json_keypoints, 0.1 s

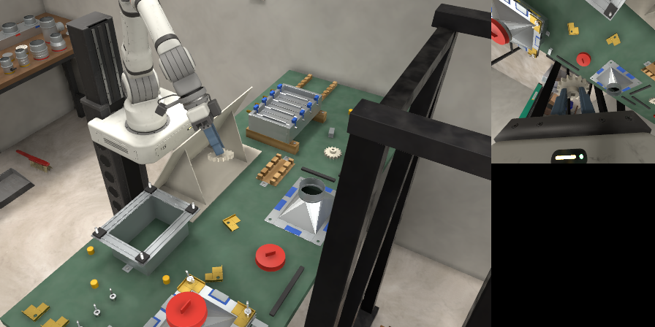R 594 -242 359, 52 -3 -86, -54 77 -35, 22. Base. Camera 1162 -929 1051, -44 63 -64, 82 57 -1
{"arm": {"points": [531.5, -237.8, 461.3, 604.9, -257.8, 366.1, 582.1, -225.3, 351.2]}, "base": [0.0, 0.0, 0.000]}

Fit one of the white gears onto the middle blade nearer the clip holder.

{"arm": {"points": [530.1, -189.9, 470.8, 604.9, -198.9, 376.8, 592.7, -185.7, 368.0]}, "base": [0.2, 0.0, 0.000]}
